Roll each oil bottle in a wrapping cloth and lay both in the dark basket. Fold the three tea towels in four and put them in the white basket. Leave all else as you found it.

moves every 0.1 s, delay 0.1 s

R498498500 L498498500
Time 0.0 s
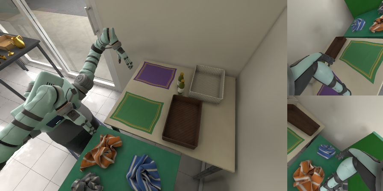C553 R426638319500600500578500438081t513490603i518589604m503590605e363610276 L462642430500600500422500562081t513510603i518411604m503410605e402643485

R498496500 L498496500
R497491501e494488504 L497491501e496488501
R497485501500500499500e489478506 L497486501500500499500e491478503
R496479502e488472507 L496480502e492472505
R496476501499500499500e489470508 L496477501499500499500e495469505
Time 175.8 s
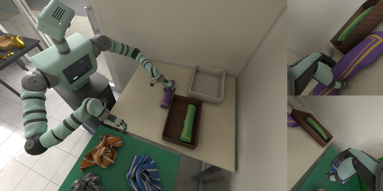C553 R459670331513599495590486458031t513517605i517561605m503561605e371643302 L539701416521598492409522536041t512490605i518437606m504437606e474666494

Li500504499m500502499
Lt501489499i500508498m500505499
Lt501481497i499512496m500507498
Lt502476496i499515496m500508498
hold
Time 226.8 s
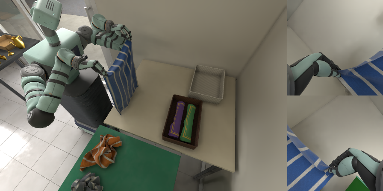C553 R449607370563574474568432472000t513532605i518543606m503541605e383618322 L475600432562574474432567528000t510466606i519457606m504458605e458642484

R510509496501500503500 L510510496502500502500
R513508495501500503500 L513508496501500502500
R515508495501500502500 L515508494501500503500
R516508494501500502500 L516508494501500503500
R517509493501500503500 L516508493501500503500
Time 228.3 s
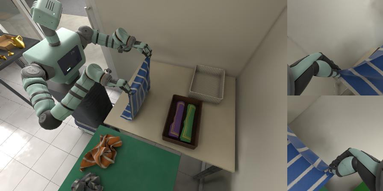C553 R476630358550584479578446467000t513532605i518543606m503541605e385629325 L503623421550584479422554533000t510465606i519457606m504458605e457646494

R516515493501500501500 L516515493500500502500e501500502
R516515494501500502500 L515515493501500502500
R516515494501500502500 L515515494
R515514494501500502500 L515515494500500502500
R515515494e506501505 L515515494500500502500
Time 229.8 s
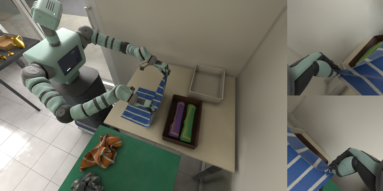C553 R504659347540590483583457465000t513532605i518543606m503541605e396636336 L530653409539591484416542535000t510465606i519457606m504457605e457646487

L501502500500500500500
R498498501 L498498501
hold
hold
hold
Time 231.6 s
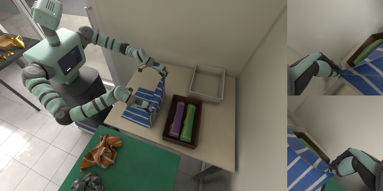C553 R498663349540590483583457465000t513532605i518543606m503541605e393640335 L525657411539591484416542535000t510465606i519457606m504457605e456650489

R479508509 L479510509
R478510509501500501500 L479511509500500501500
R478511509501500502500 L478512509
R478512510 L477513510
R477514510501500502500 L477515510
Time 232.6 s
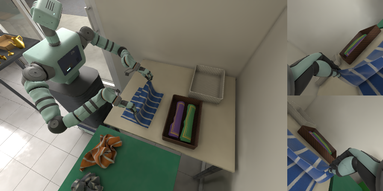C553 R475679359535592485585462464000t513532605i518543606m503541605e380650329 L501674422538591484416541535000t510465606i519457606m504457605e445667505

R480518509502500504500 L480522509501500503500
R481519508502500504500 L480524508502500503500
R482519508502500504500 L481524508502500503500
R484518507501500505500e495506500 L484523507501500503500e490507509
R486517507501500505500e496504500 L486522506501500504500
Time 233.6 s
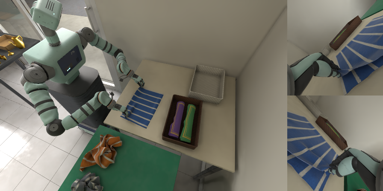C553 R458698367520598492590478462000t513532605i518543606m503541605e372660330 L484698429526596489412529537000t510465605i519457606m504457606e433677513

R495507502502500504500 L496510502501500504500
R497503501 L497504501501500503500
L499500500
hold
L499498500
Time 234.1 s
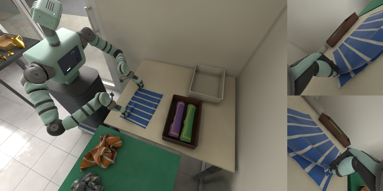C553 R457701367516598494591483461000t513532605i518543606m503541605e371660330 L483702429522597491410524537000t510465605i519457606m504457606e432678513

hold
hold
R499499500
R500499499
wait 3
R498499501500500501500t504536479i497476486m501490493 L499499501t505477491i498513494m500505497
R498500501500500502500t502517492i499493496m500502498 L499500500t503493497i499500499m500495499
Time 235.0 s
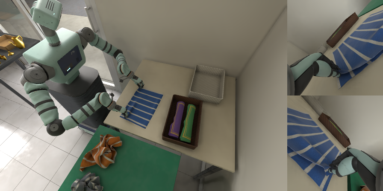C553 R457701367516598494591483461000t513532605i518543606m503541605e371660330 L483702429522597491410524537000t510465605i519457606m504457606e432678513

R499499501501500502500t500493499i500514501m500515500 L499500500501500501500t503512499i500486500m500484500
R499499501501500502500t499483500i500519501m500519501 Lt505520499i502482500m501483499
R498499500501500502500t499480500i499520499m500520500 L499499501500500501500t504522499i501480499m500485500
R498499500501500502500t499487501i499511499m500511500 L499499501500500501500t501513500i500490500m500493500
R498498501501500502500t500495500i500504499m500504500 L499498501500500501500t500504500i500497500
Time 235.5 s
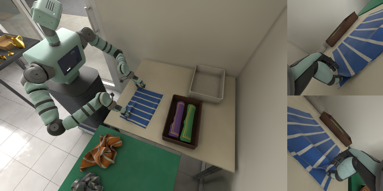C553 R456702367512599495591487461026t513520604i518559606m503559606e372660330 L483702430520598491410522538028t513480605i518440606m503439605e432678513

R499497501500500502500 L498497500500500501500
R499494500500499502500t500501500i500499500m500499500 L498493501500500500500
R499490501501499502500 L498488501500500498500
R499482501501500502500 L498479502e505495501
R498476500501501502500 L498471502499500498500e508494500
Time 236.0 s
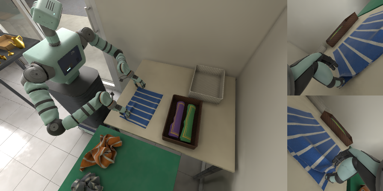C553 R456700368509600497592491462035t513516605i518563605m503563605e373659330 L482700430520598491410522538035t513484605i518437606m503437605e432678513

R498471500501500502500e508484495 L498466502499500498500e508494498
R499471500501500502500 L498466502499500498500
R500481500 L499477502
R499493501 L499491501
hold
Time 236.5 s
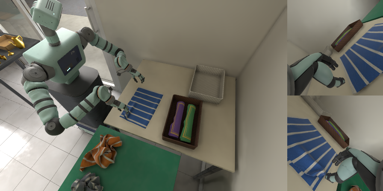C553 R456687368505600498592494461034t513516605i517563605m503563605e376652327 L482685431523597490411525537035t513484605i518437606m503437605e436675512

hold
B501500499
B508500489
B520499472
B533498456
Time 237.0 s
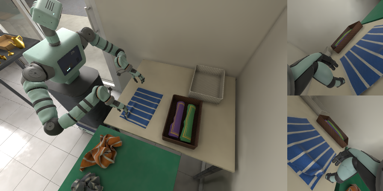C553 R455686365506600498591494459034t513516605i517563605m503563605e376652326 L483684427523597489412526539035t513484605i518437606m503437605e438675510

B540497447
B540497446
B533498455
B522499470
hold
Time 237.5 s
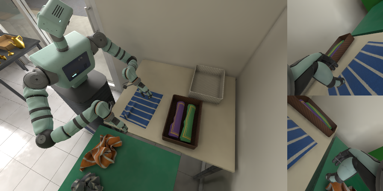C553 R457688335504600498582495443034t513516605i517563605m503563605e370652313 L495686391520597486420525555035t513484605i518437606m503437605e464675483

hold
hold
hold
hold
hold
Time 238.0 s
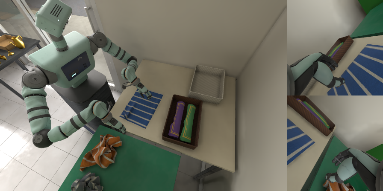C553 R455687334505600497582494442034t513516605i517563605m503563605e369652312 L494685391521597485421525555035t513484605i518437606m503437605e466675480

hold
hold
hold
hold
L501499500
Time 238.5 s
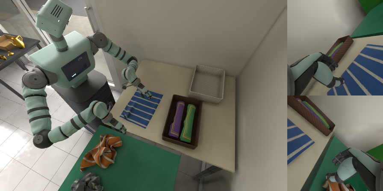C553 R455687334505600497582494442034t513516605i517563605m503563605e369652312 L494685390520597485421525555035t513484605i518437606m503437605e466675480

L508498500
L522497502501500499500e504496498
L542496505503499498500e505495496
L562494509503498498500e509491495
L578491516501498498500e512488496
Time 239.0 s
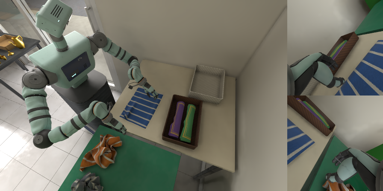C553 R455687334505600497582494442034t513516605i517563605m503563605e369652312 L508684391522597488420525555035t513484605i518437606m503437605e468674479

L589487527499498497500e513486496
L594484538497497495500e513485496
L593484549496496493500e513484496
L587485558495494492500e512483496
L575489562494493492500e511484496
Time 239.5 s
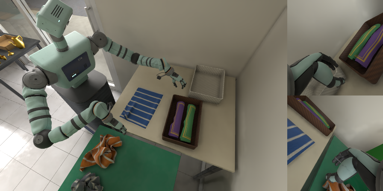C553 R455687334505600497582494442034t513516605i517563605m503563605e369652312 L558678410529595486419532550034t513484605i518437606m503437605e475666477

L561494561494493492500e509486497
L546499555495492492500e508488497
L533502545496492493500e506490498
L520503531498494495500e504493498
L509502517e503496497
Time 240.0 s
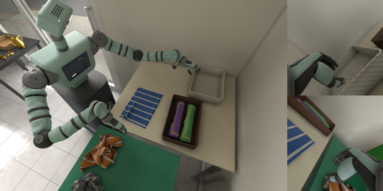C553 R455687334505600497582494442034t513516605i517563605m503563605e369652312 L586677438541589481418545536034t513484605i518437606m503437605e480658477

L502499506
L499497501500499499500
hold
hold
hold
hold
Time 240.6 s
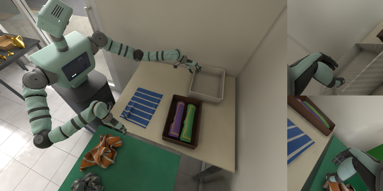C553 R455687334505600497582494442034t513516605i517563605m503563605e369652312 L588677440543588482419547534034t513484605i518437606m503437605e480658476

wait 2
L497511499t500503500i500497500m500498500
L497525499t500504500i500496500m500496500
L497529500
L497525501
L496521501
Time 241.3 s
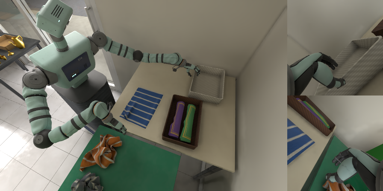C553 R455687334505600497582494442034t513516605i517563605m503563605e369652312 L588687440543588482419547534041t513487605i518434606m503434605e479659476

L496516501
L495510501
L495505500
L493502502
L490499504500500501500
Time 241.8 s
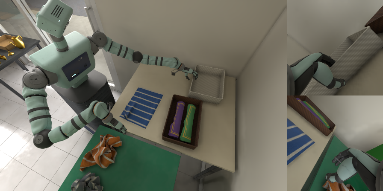C553 R455687334505600497582494442034t513516605i517563605m503563605e369652312 L587696441543588482419547534042t513488605i518434606m503433605e478661475

L487497505
L484497506500500501500
L482497506
L480497507501500501500
L478498509
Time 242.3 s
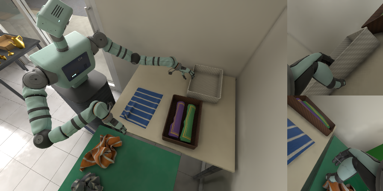C553 R455687334505600497582495442034t513516605i517563605m503563605e369652312 L580696443542589482418545534042t513488605i518433606m503433605e472669481

L476498510500500501500
L474498510
L473498510500501501500
L473498511501501501500i500501499
L473498511501500502500
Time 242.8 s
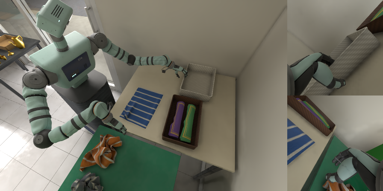C553 R455687334505600497582495442034t513516605i517563605m503563605e369652312 L567695449540590483417544535042t513488605i518433606m503433605e462678489

L473498510501500503500
L473498510501500503500
L473498511501500503500e483508509
L473497511501500504500e483507508
L473497511501500504500i500501501
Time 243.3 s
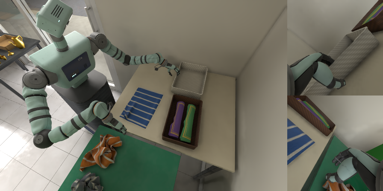C553 R455687334505600497582494442034t513516605i517563605m503563605e369652312 L552695455536592485415539536043t513488605i518433605m503433605e451683497

L473498511502500504500
L472497511502500504500
L472497511501501503500
L473497511501501503500
L473497511502500504500
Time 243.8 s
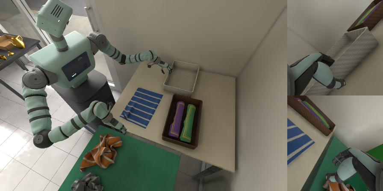C553 R455687334505600497582495442034t513516605i517563605m503563605e369652312 L537695461530595487413532537042t513488605i518433606m503433605e441686504

L473497510502500504500i500500499
L474497510501500504500
L474497511501500504500
L473497511502500504500e484500510
L472497511502500504500i500500501e484499509
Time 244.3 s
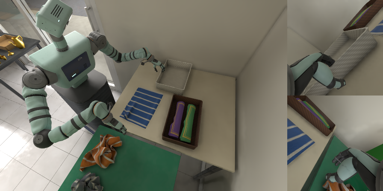C553 R455687334505600497582495442034t513516605i517563605m503563605e369652312 L523694468523597490411525538043t513488605i518433605m503433605e432686512

L472497511501500505500e484497511
L473497511502500505500
L474497511502500504500
L475497510502500504500
L477498509502500505500
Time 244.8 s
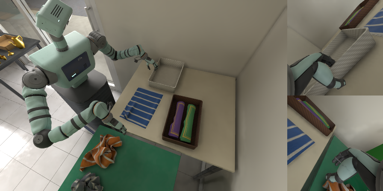C553 R455687334505600497582494442034t513516605i517563605m503563605e369652312 L508693474516599494409517538043t513488605i518433606m503433605e422684518

L481498507501501505500
L484498506501501504500
L487498505501500503500
L489498504501500502500
L491498503
